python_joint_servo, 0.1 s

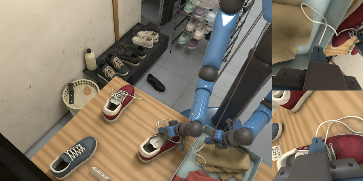R joints -35 33 56 -43 -97 134, 591 -35 900, 29 -62 -73, -91 5 -40, 3. L joints 8 -5 116 32 -101 33, 436 152 910, 20 -49 -85, 48 -70 52, 3. Torso joints 720. Base. Camera 1045 342 2039, -35 -47 -81, -82 57 2
right.servo_j([-0.619, 0.582, 0.985, -0.744, -1.692, 2.337])
right.gripper.move(0.003)
left.servo_j([0.145, -0.089, 2.028, 0.554, -1.757, 0.577])
left.gripper.move(0.003)
torso.move(0.720)
base.move(0.000, 0.000, 0.000)

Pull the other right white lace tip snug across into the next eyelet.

right.servo_j([-0.604, 0.542, 1.070, -0.702, -1.671, 2.297])
right.gripper.move(0.000)
left.servo_j([0.147, -0.088, 2.026, 0.555, -1.758, 0.576])
left.gripper.move(0.000)
